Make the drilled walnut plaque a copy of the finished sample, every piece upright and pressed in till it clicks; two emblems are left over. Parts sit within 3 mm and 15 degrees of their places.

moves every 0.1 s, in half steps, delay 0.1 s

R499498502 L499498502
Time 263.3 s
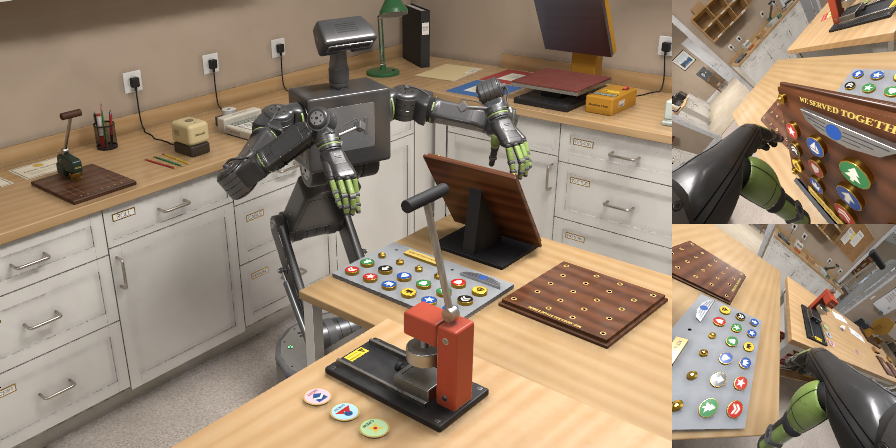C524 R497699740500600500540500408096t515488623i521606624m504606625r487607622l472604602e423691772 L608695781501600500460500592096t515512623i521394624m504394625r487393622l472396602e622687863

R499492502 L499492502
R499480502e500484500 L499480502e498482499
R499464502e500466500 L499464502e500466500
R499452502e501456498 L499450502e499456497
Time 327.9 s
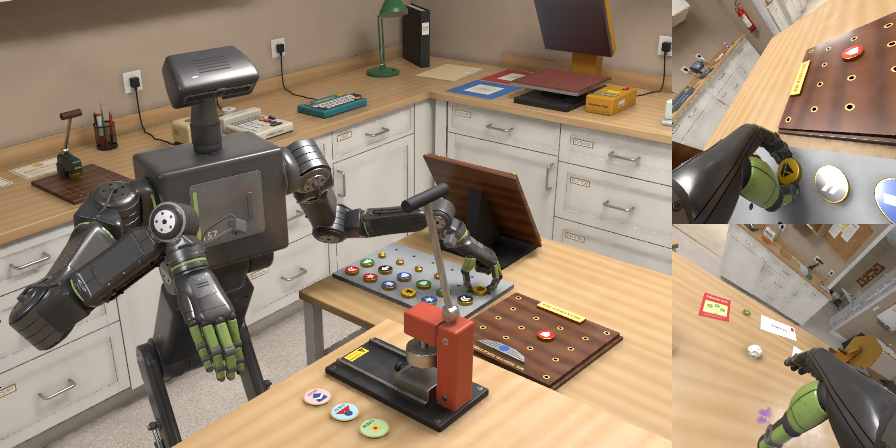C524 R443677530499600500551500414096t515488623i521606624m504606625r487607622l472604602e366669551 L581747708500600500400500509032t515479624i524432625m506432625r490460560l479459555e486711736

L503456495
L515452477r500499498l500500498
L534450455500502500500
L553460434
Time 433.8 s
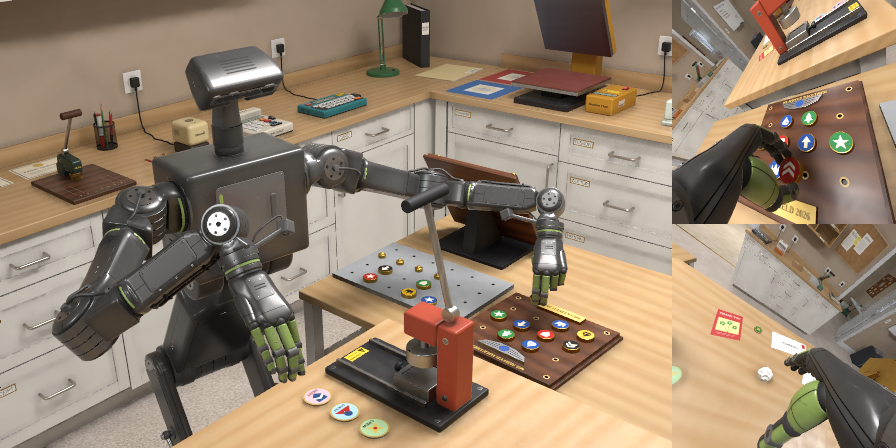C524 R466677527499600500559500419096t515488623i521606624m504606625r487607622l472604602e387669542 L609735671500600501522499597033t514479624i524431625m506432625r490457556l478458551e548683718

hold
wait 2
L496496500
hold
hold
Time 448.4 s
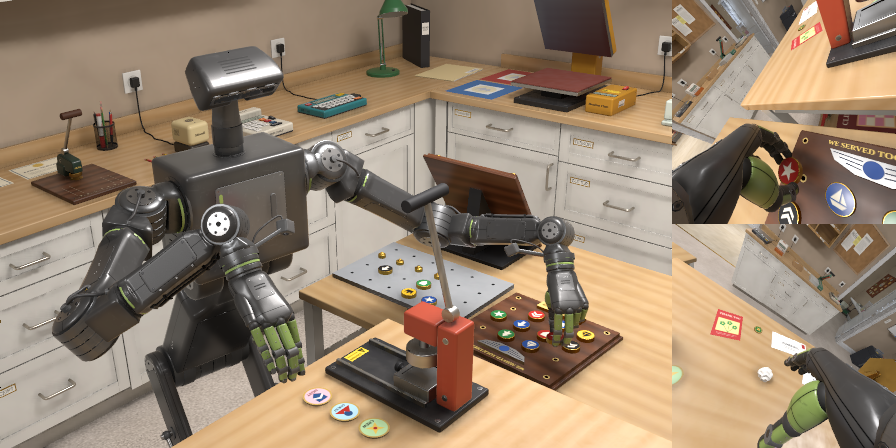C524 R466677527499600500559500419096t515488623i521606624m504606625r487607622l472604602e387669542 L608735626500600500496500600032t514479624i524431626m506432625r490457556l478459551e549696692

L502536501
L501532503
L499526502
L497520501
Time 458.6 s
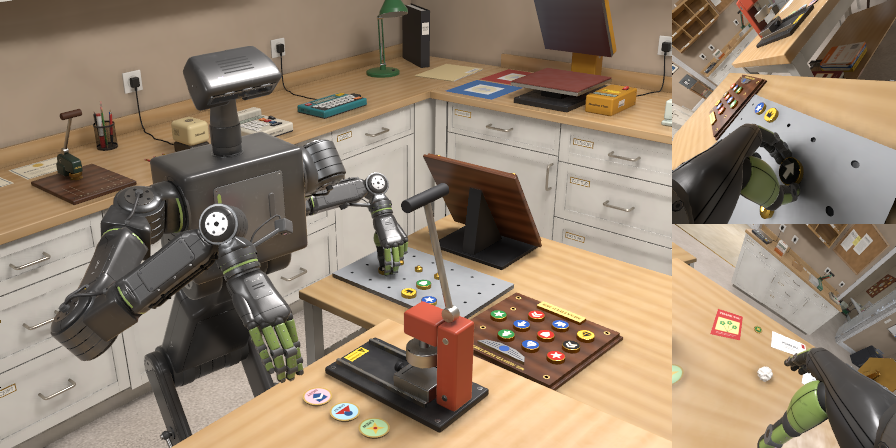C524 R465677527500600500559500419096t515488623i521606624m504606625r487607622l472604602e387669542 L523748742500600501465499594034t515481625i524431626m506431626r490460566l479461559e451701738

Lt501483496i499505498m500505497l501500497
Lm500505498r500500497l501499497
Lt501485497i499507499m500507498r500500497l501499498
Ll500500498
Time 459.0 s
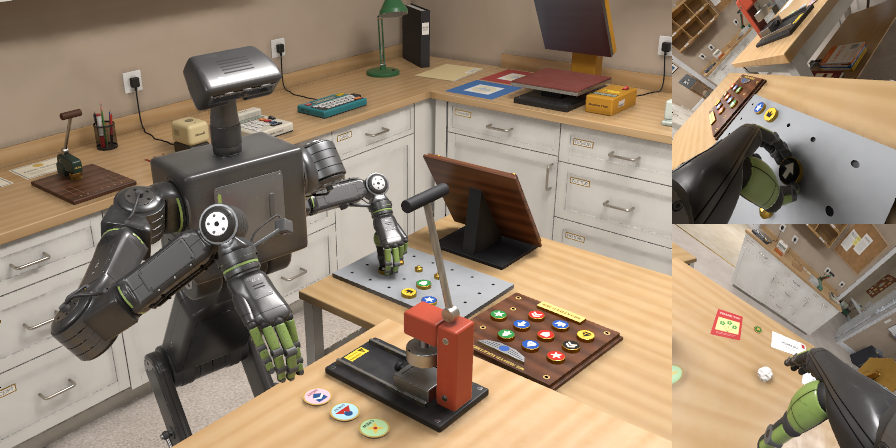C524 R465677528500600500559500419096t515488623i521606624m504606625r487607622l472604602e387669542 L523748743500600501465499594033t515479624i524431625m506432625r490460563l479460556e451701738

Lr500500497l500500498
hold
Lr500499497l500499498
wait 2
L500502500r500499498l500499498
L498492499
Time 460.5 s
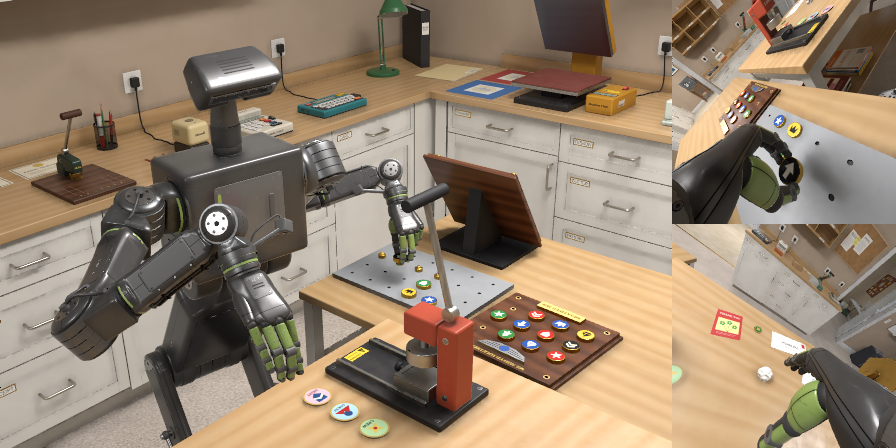C524 R465677528500600500559500419096t515488623i521606624m504606625r487607622l472604602e387669542 L535735733500600501466499594032t515479624i524431626m506433625r490458556l478458551e457700742

L595492425
L593494424498502499500
L593496424498502499500
L592498425500502500500
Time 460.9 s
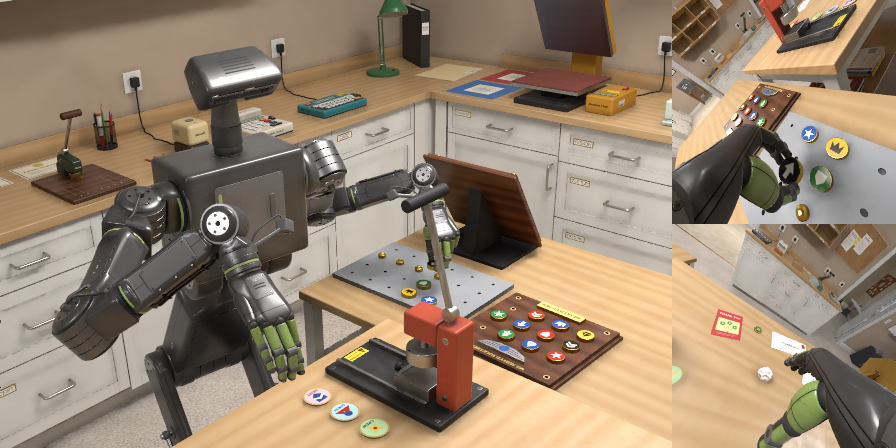C524 R466677528499600500559500419096t515488623i521606624m504606625r487607622l472604602e387669542 L556734716499600501468499595032t515479624i524431626m506433625r490458556l478458551e478703745

L595496425
L593496424499502497500
L592498425499504497500
L588498428
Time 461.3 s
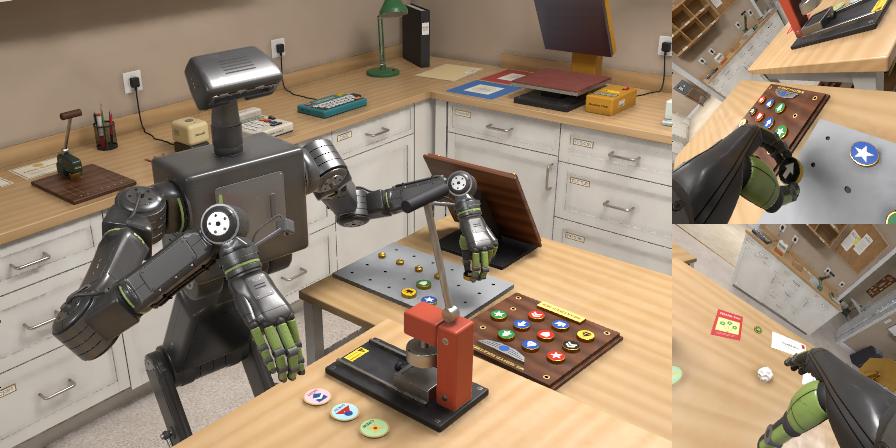C524 R466677527499600500559500419096t515488623i521606624m504606625r487607622l472604602e387669542 L574734702499600501470499595032t515479624i524431626m506433625r490458556l478458551e501703742

L581498433
L568498444
L551498458498502499500
L531500474
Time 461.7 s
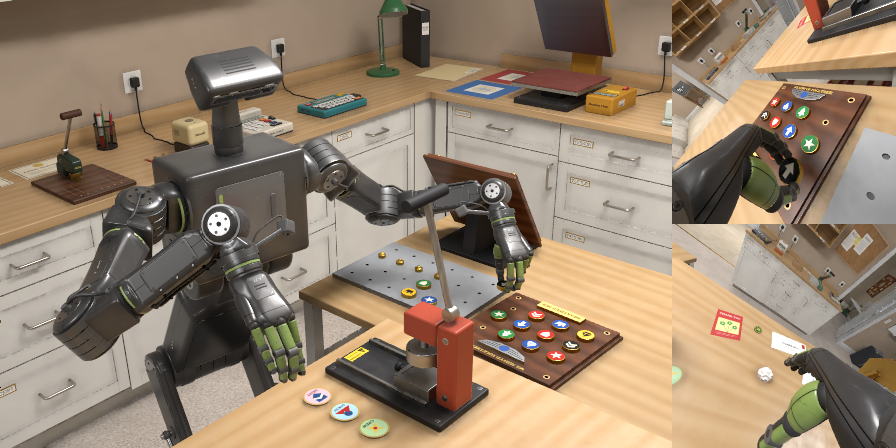C524 R466677527499600500559500419096t515488623i521606624m504606625r487607622l472604602e387669542 L594734686499600501471499596032t515479624i524431626m506433625r490458556l478458551e520700735

L517502486
hold
L498498499
hold
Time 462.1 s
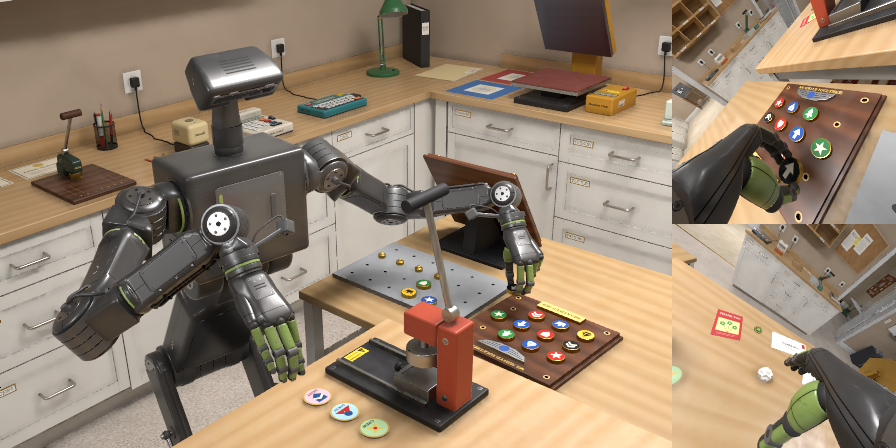C524 R466677527499600500559500419096t515488623i521606624m504606625r487607622l472604602e387669542 L598735683499600500472499596032t515479624i524431626m506433625r490458556l478458551e526699732

hold
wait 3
L495496502
hold
hold
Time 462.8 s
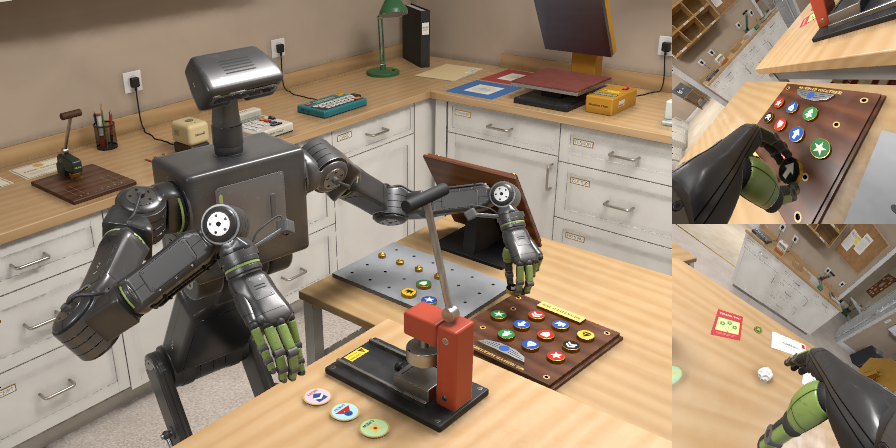C524 R466677527499600500559500419096t515488623i521606624m504606625r487607622l472604602e387669542 L597735683499600500472500596032t515479624i524431626m506433625r490458556l478458551e525699732

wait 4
L497514501501498498500
L497530501501496498500
L497536501500496500500
L499532502500496500500
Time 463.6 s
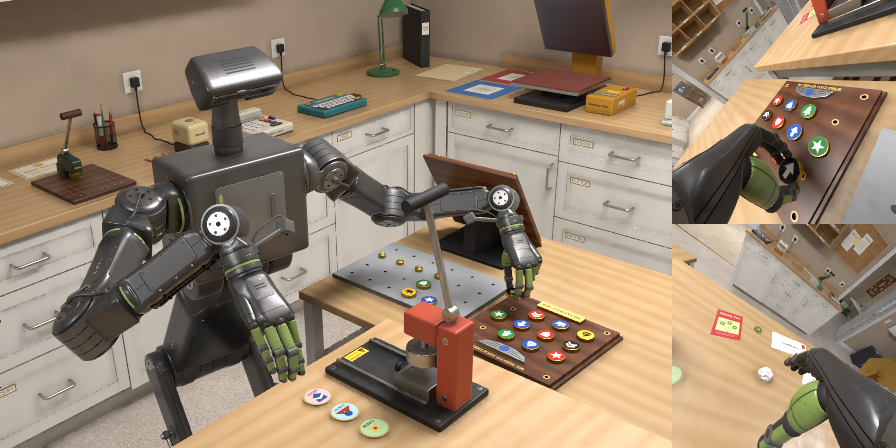C524 R466677527499600500559500419096t515488623i521606624m504606625r487607622l472604602e387669542 L597738683500600501470499596032t515479624i524431626m506433625r490458556l478458551e524700732

L497526501
L496520500
L498512499
L498506499
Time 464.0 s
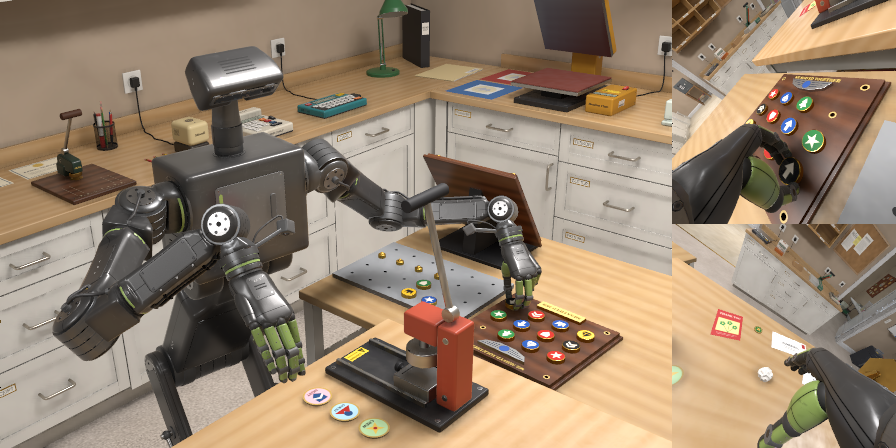C524 R466677527499600500559500419096t515488623i521606624m504606625r487607622l472604602e387669542 L597745683500600501469499595032t515479624i524431626m506433625r490458556l478458551e523702731

L497502501
hold
hold
hold
Lt500493499i500504499m500504499
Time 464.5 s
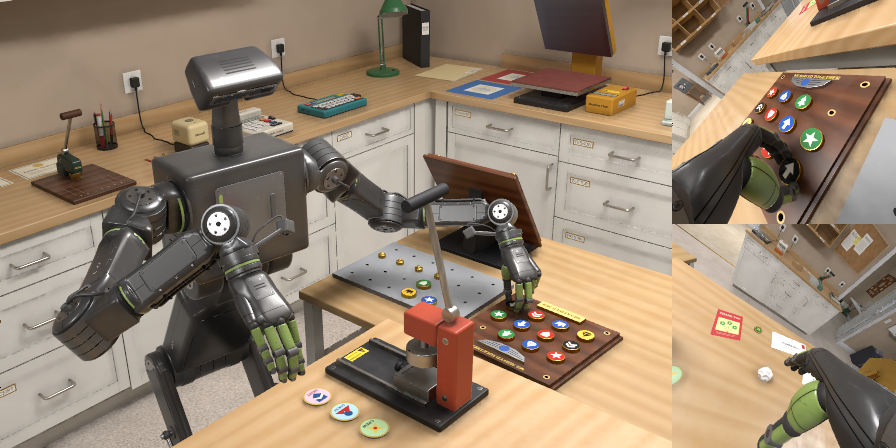C524 R466677527499600500559500419096t515488623i521606624m504606625r487607622l472604602e387669542 L597746683500600501469499595032t515479624i524431626m506433625r490458556l478458551e523703731

Lt500501500i500501500m500501500
Lt500502500i500498500m500498500
Lt500504500i500495500m500496500
Lt500506500i500491500m500490500r500501502l500501501
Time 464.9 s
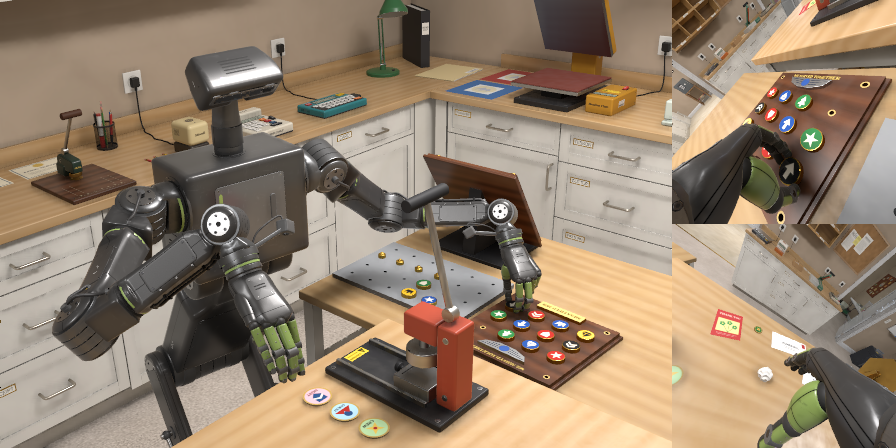C524 R466677527499600500559500419096t515488623i521606624m504606625r487607622l472604602e387669542 L597746683500600501469499595036t515482624i524430626m506431625r490458556l478458551e523703731

Lt500505500r500503503l501503503
Lt501500500i500496500m500495500r500501506l501502505
Lt500498500r500501504
L498492499r500500503l500500502
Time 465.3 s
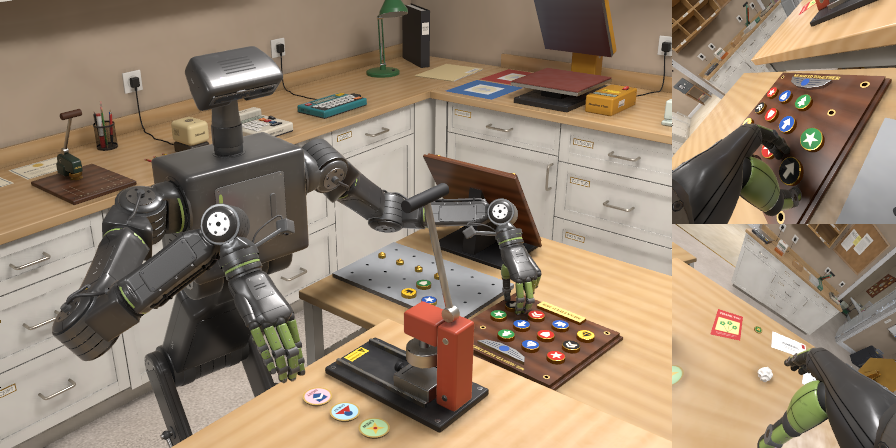C524 R466677527499600500559500419096t515488623i521606624m504606625r487607622l472604602e387669542 L597746683500600501469499595048t515485624i524422626m506422625r490460561l479461555e523703731

L497484501r500500502l500500502
L496480503r500500502
L494482506i500501500r500500502
L491486516502500501500r500500502l500500502
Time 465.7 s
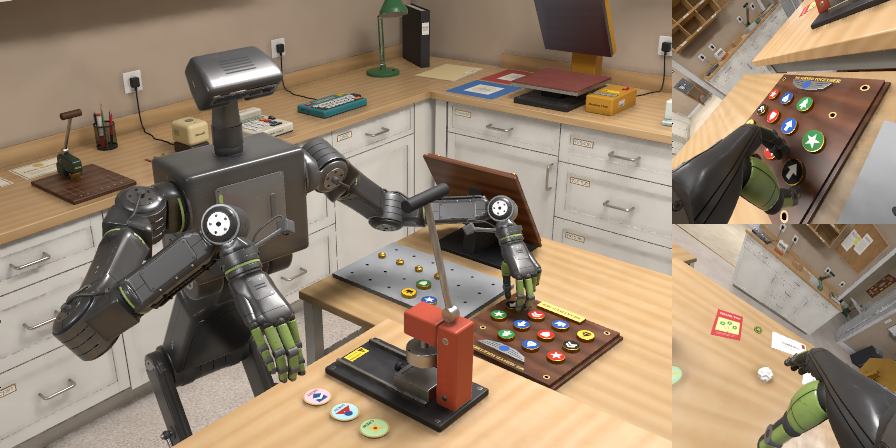C524 R466677527499600500559500419096t515488623i521606624m504606625r487607622l472604602e387669542 L597744684500600501469499595047t515484624i524422626m506422625r490460563l478461557e523702731

L486492529503500502500r500500502
L485498531504500500500
L489502524504500500500l501500501
L494504515
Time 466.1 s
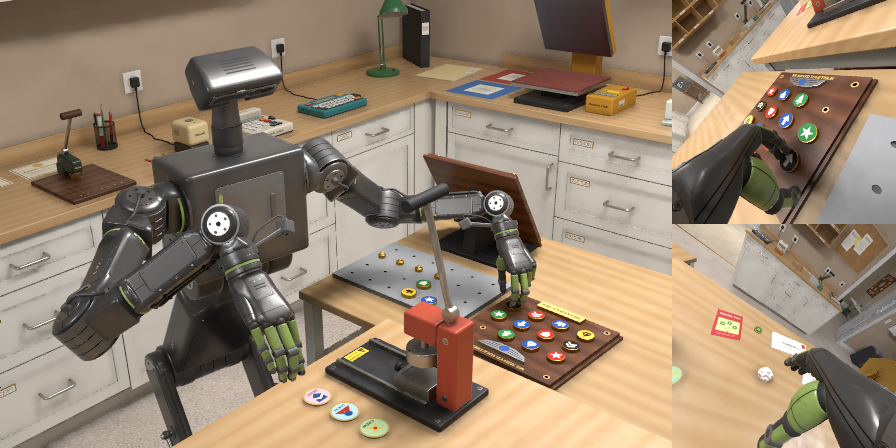C524 R466677527499600500559500419096t515488623i521606624m504606625r487607622l472604602e387669542 L595743689499600503469497595046t515484624i524423626m506422625r490460565l478461559e521701734

L496508507
L497512501
L497514501
L496518503i499499500
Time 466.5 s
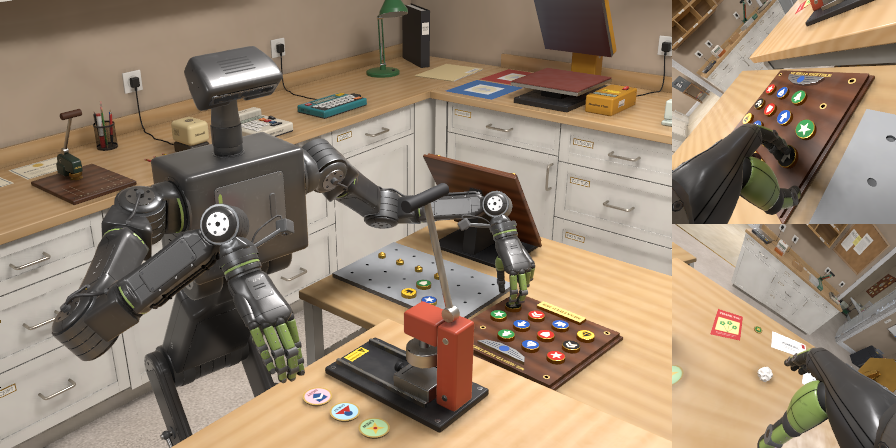C524 R466677527499600500559500419096t515488623i521606624m504606625r487607622l472604602e387669542 L595744690500600504469496595045t515484624i524424625m506423625r490460566l479461559e520702734

L496522503i499498500
L496524503m500498501
Li500497500
Li500496501m500497501
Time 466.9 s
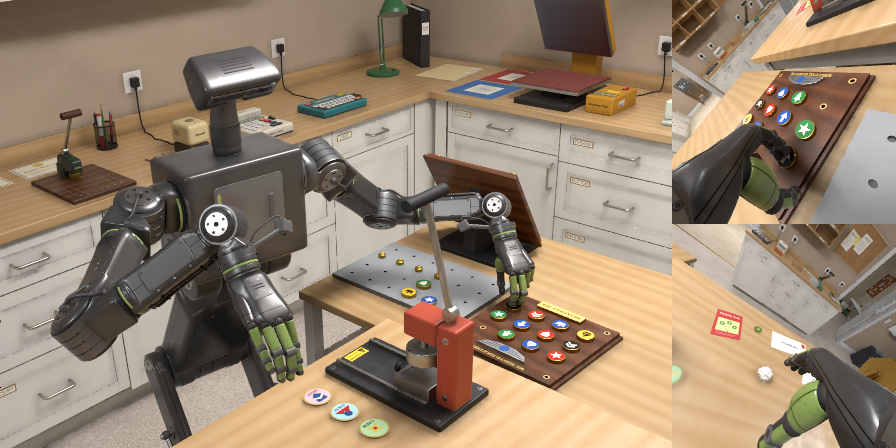C524 R465677527500600500559500419096t515488623i521606624m504606625r487607622l472604602e387669542 L595744690500600502469498595044t515484624i523425625m506424625r490460566l479461559e520702734

Lm500496501
Li500495501
L497512505t500502500i500492501m501493501
L497498505m501492501
L496480503i500492501
L493462501m500496501
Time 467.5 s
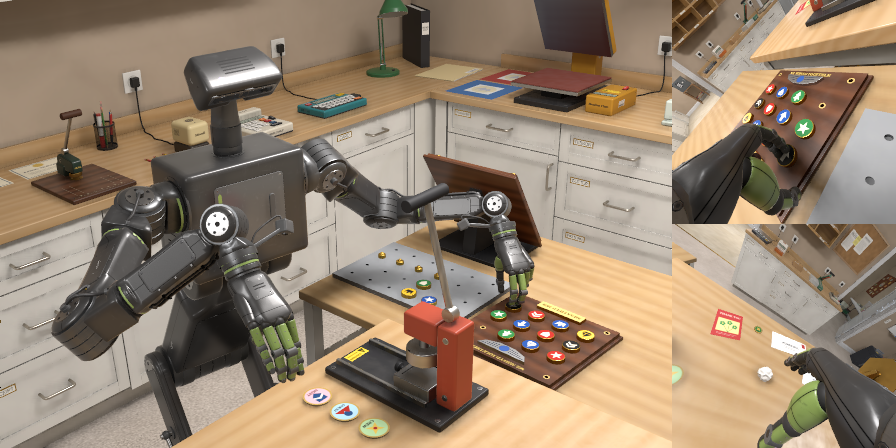C524 R466677527499600500559500419096t515488623i521606624m504606625r487607622l472604602e387669542 L595744691499600503469497595052t515485624i523418625m507418625r490460566l479461559e520702734

L471454507502504501500i500502500m500502500
L435458518500508500500i500504500m500504500
L404470529498510499500i500504500
L381480537497512501500
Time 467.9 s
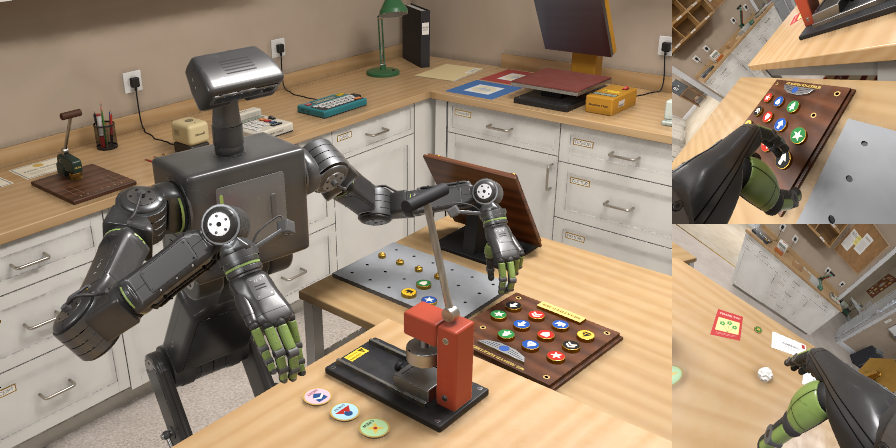C524 R466677527499600500559500419096t515488623i521606624m504606625r487607622l472604602e387669542 L586735693499600504472496596052t515486624i523419626m507419626r490460566l479461559e515701738

L370490540497514501500
L368496539497516501500
L373500539499514502500
L377504536499514502500
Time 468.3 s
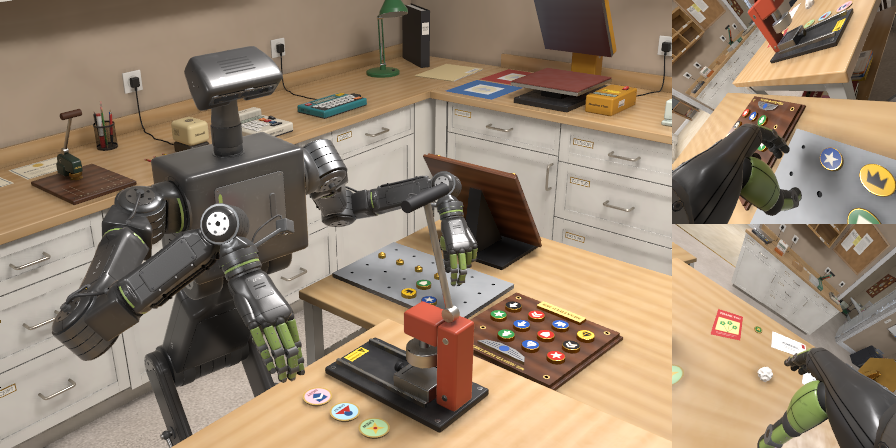C524 R466677528499600500559500419096t515488623i521606624m504606625r487607622l472604602e387669542 L558734701500600502482498598051t515486624i523420626m507420626r490460566l479461559e492704744

L390510533497512501500
L415514526497508501500
L443518516499506502500
L473520508
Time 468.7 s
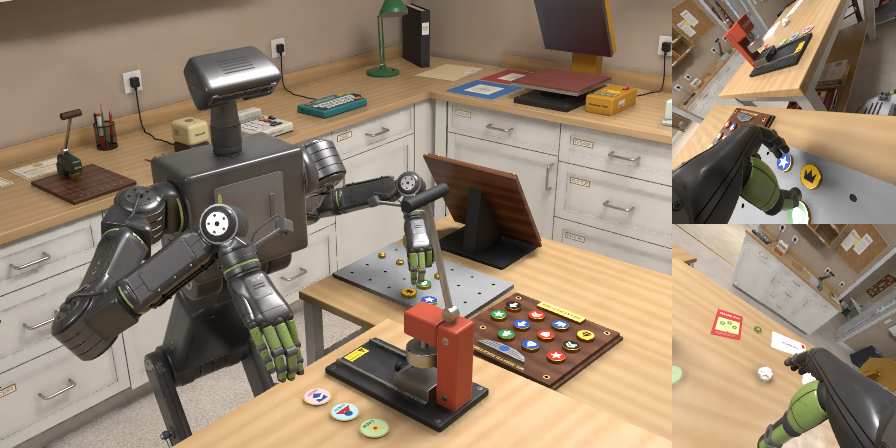C524 R465677527500600500559500419096t515488623i521606624m504606625r487607622l472604602e387669542 L538735707501600501489499599051t515486624i523420626m507420626r490460566l479461559e468702744

L492516502
L500508500
hold
hold
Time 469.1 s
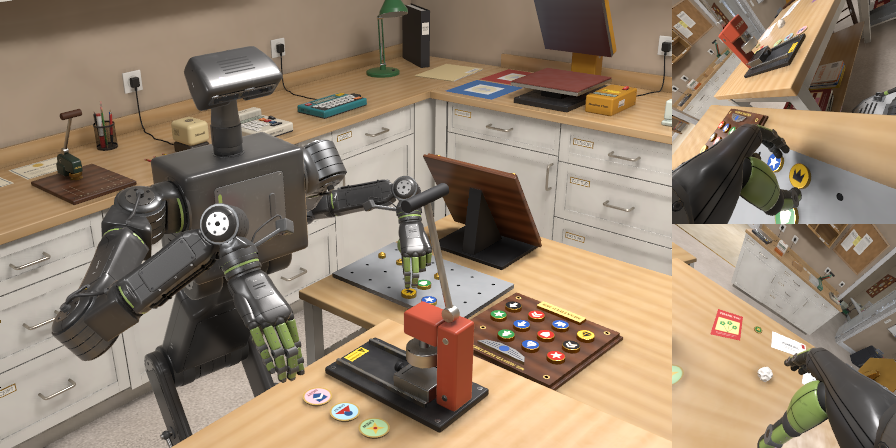C524 R466677527499600500559500419096t515488623i521606624m504606625r487607622l472604602e387669542 L535739709500600501491499600051t515486624i523420626m507420626r490460566l479461559e464702743

hold
hold
hold
L503500499
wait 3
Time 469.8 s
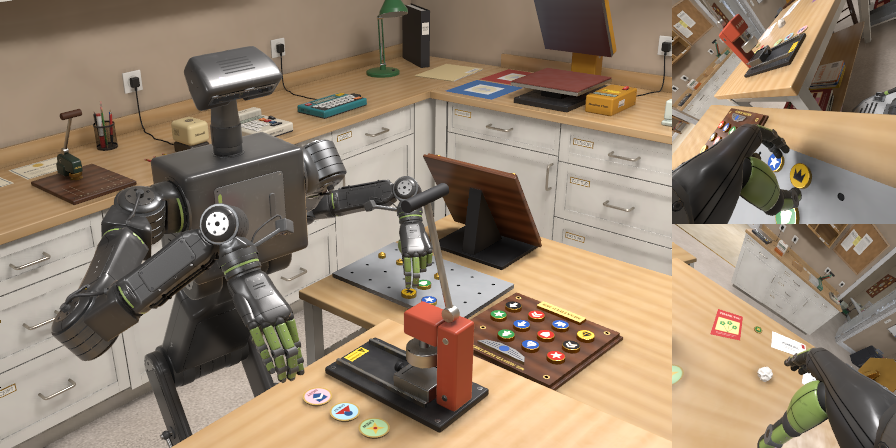C524 R466677527499600500559500419096t515488623i521606624m504606625r487607622l472604602e387669542 L535739708500600501491499600051t515486624i523420626m507420626r490460566l479461559e465702743

L500508500
L500518500
L500528500
L501532498
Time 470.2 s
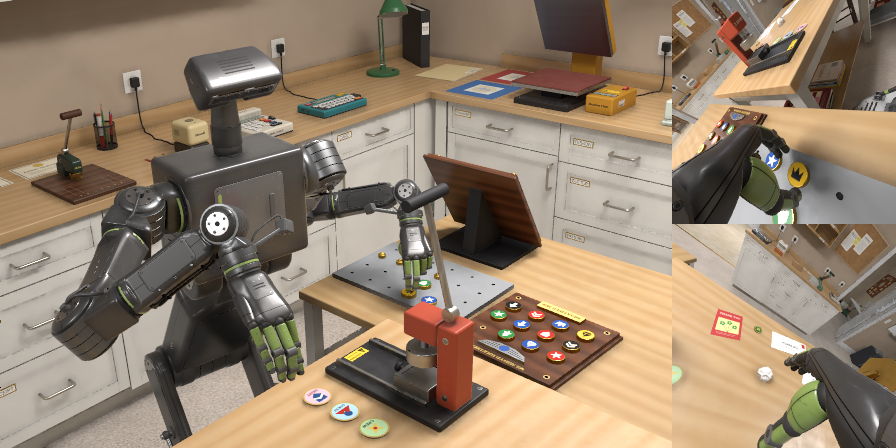C524 R465677527499600500559500419096t515488623i521606624m504606625r487607622l472604602e387669542 L535741709500600501491499600051t515486624i523420626m507420626r490460566l479461559e465703742

L501530498
L500524500
L500514500
L500508500
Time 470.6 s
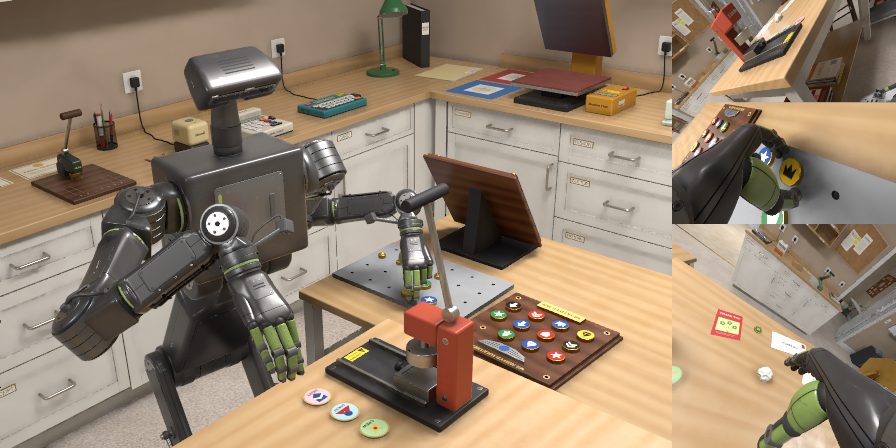C524 R466677527499600500559500419096t515488623i521606624m504606625r487607622l472604602e387669542 L535748708500600501491499600051t515486624i523420626m507420626r490460566l479461559e464705740

L500504500
Lm499500500
Lm499499500
hold
Lt500494500i500506499m500506500
Lt500488500i500512500m500512500
